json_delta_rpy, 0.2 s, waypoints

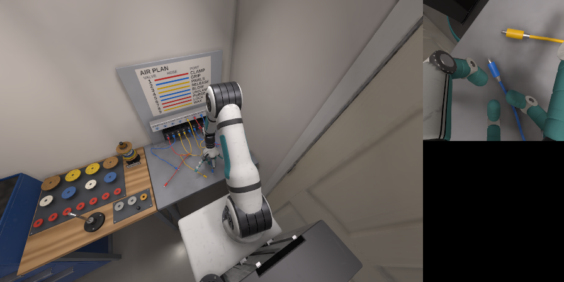R 440 -73 45, -39 10 -91, 89 -23 -40, 33, tips 0 -24 132, 113 -37 129, 14 20 133, -14 20 133, -113 -37 129. Base. Camera 12 152 880, 57 -29 -77, -45 -89 0

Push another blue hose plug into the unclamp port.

{"arm": {"position": {"x": -13.2, "y": 5.7, "z": -15.1}, "rotation": {"roll": 0.3, "pitch": -0.5, "yaw": -4.6}, "thumb": {"thumb_x": 0.0, "thumb_y": 0.6, "thumb_z": -0.1}, "index": {"index_x": -0.1, "index_y": 0.0, "index_z": 0.1}, "middle": {"middle_x": -0.1, "middle_y": 0.0, "middle_z": 0.1}, "ring": {"ring_x": -0.3, "ring_y": 0.7, "ring_z": -0.2}}, "base": {"forward": -0.1, "left": 0.0, "turn_left": 0.0}}
